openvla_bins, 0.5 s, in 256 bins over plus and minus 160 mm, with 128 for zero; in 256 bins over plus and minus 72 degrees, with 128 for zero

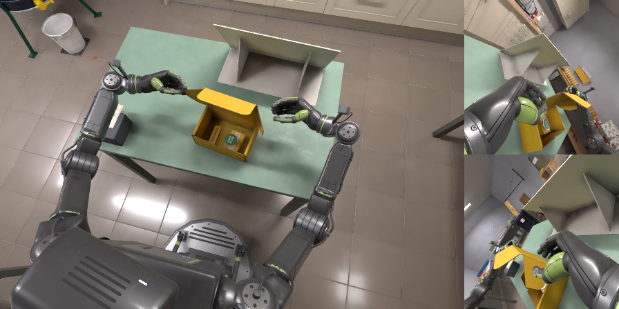R 142 -134 809, -99 13 11, -7 -88 47, 28, tips 15 25 124, 21 68 125, 4 68 125, -13 69 122, -27 71 109. L -176 -213 855, 82 56 -13, -57 73 -39, 3, tips 17 -45 119, 21 -67 124, 4 -59 122, -13 -67 121, -27 -70 109. Base. Camera 909, -4 -34 -94

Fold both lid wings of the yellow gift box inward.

128 128 129 131 128 127 75 128 128 128 128 128 128 128 128 128 128 128 128 128 128 128 128 128 129 131 130 128 83 128 128 128 128 130 128 128 122 129 127 128 128 129 128 128 128 128 128
